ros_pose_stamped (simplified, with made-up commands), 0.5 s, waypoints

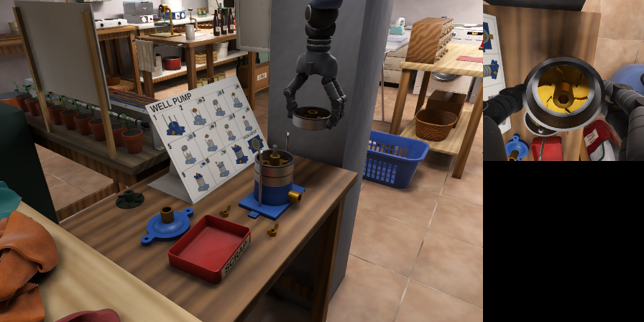R 258 -825 227, 0 0 -100, -63 77 0, 98, tips 0 -62 177, 15 59 178, -15 58 178. Base. Camera 682 -1 554, -23 -86 -46, -97 26 -1
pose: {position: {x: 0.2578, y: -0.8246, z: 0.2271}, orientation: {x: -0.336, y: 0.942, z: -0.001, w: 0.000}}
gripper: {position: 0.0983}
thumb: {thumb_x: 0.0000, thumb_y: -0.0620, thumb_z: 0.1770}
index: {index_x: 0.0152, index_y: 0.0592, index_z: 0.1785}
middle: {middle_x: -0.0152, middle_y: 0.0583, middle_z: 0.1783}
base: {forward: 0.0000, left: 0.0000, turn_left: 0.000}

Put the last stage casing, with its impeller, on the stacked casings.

pose: {position: {x: 0.3632, y: -0.7875, z: 0.2341}, orientation: {x: -0.336, y: 0.942, z: 0.001, w: 0.000}}
gripper: {position: 0.0834}
thumb: {thumb_x: 0.0000, thumb_y: -0.0313, thumb_z: 0.1742}
index: {index_x: 0.0152, index_y: 0.0337, index_z: 0.1765}
middle: {middle_x: -0.0152, middle_y: 0.0328, middle_z: 0.1763}
